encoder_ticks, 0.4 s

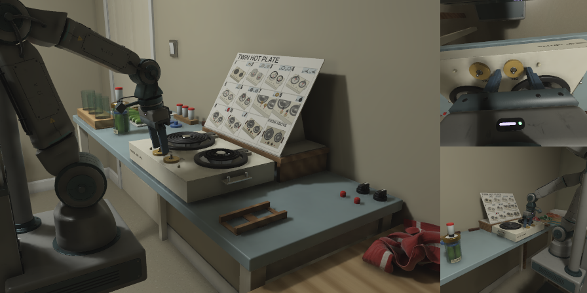R joints 10 -23 26 138 9 54 8, 307 97 89, 16 0 -99, -3 100 0, 55. Torso joints 379. Base. Camera -83 -899 412, 49 82 -29, 86 -51 0
2160,1783,2341,3620,2156,2664,2140,55,379,0,0,2048

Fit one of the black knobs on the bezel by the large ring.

2186,1817,2253,3546,2120,2706,2054,55,379,0,0,2048
